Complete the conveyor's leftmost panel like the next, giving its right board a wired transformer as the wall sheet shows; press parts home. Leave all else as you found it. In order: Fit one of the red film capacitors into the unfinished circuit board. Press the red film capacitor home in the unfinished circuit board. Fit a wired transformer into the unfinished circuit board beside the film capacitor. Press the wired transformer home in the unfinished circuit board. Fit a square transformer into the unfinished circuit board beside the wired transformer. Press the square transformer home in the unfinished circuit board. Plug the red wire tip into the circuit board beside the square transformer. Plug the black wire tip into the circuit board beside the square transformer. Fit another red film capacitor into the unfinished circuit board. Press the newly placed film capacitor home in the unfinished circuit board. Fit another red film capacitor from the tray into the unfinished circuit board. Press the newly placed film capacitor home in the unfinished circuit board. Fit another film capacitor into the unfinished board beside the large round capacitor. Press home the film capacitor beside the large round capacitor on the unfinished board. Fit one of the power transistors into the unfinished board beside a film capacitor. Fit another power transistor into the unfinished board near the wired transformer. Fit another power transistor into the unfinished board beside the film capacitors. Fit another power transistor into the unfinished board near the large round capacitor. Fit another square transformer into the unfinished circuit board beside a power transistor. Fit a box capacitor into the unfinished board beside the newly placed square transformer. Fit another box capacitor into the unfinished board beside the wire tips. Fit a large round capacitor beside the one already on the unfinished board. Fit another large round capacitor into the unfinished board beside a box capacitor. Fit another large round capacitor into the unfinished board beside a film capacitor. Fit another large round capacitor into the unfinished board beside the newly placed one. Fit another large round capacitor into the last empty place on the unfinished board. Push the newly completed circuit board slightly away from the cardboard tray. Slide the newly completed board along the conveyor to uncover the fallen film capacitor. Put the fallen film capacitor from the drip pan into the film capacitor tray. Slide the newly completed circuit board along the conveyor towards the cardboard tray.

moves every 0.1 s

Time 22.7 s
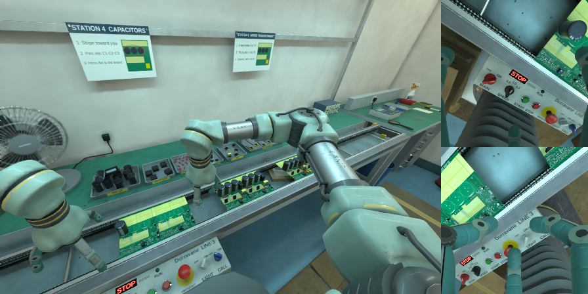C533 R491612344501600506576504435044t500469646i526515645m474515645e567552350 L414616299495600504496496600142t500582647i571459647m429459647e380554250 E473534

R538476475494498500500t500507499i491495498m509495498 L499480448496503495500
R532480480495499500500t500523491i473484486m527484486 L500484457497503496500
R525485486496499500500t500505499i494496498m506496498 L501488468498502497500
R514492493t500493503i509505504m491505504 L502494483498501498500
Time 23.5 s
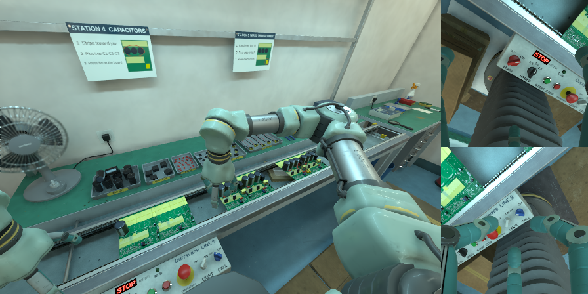C533 R502605336500600500577500436044t500470647i526515647m474515647e580549347 L414610282500600500499500600142t500582647i571459647m429459647e374551235 E473534

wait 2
R501501502 L503500502
hold
L503500502
hold
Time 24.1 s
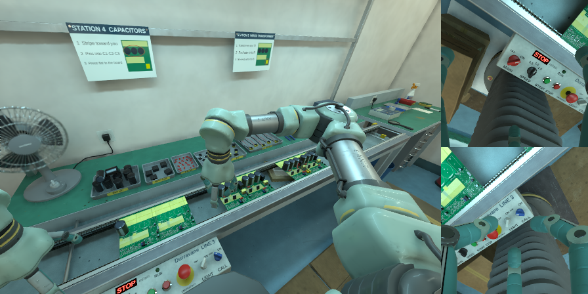C533 R502605337500600500577500436044t500469647i526515647m474515647e580549348 L414610282500600500499500600142t500582647i571459647m429459647e374551235 E473534

hold
R502500501
hold
hold
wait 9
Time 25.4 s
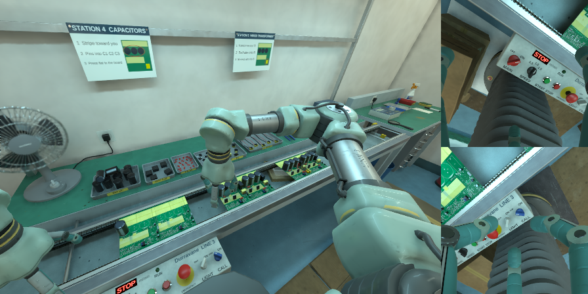C533 R502604337500600500577500436044t500469647i526515647m474515647e580548347 L414610282500600500499500600142t500582647i571459647m429459647e374551235 E473534

B500499497
B501494488
R502501502 B502488475
B503482461
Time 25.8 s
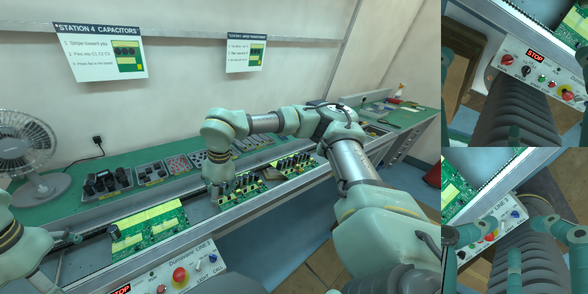C533 R503604337501600501577500436044t500469647i526515647m474515647e579549349 L414610283500600500499500600142t500582647i571459647m429459647e375551234 E473534

B503477449
B504472440
B504468432
B504465426
